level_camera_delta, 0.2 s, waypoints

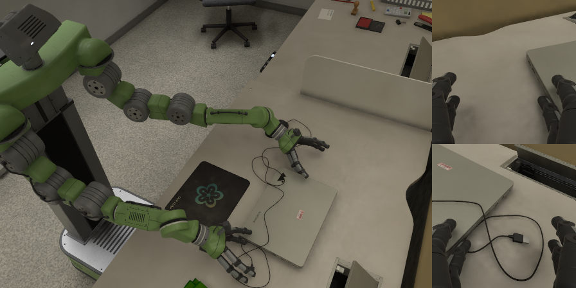R 41 1034 485, 82 57 -11, 0 -19 -98, 126, tips 18 -74 147, 18 74 147, -18 74 147, -18 -60 151. L 308 1035 840, 74 44 -51, -62 17 -76, 126, tips 18 74 147, 18 -74 147, -18 -74 147, -18 61 151. Camera 1075, -4 74 67, 100 5 0

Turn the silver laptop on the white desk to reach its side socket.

R493501510502502501500t500500500i500500500m500500500r500462482 L500501489498501499500t500500500i500500500m500500500r500532486
